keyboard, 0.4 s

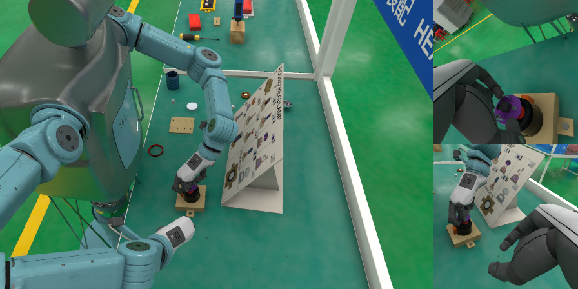R -97 722 367, -25 88 41, 85 0 53, 12, tips 16 28 124, 15 66 125, 6 43 74. L -67 832 571, 0 100 0, 78 0 63, 22, tips 17 -21 107, 17 -71 108, 6 -45 64. Base. Camera 904, 1 75 67, 100 -1 0

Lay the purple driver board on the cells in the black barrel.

R> x1 L> f5 x3
